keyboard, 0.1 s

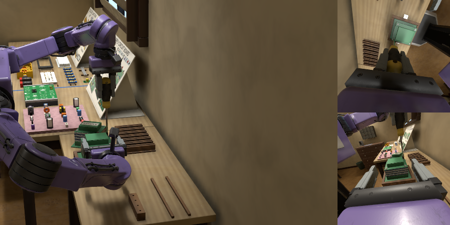R -195 669 1529, -27 0 96, 96 0 27, 94. L -195 558 1678, 0 100 0, -94 1 -34, 32. Base. Camera 1591, 1 35 94, 100 -2 0

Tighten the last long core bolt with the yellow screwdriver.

L> r2 x32
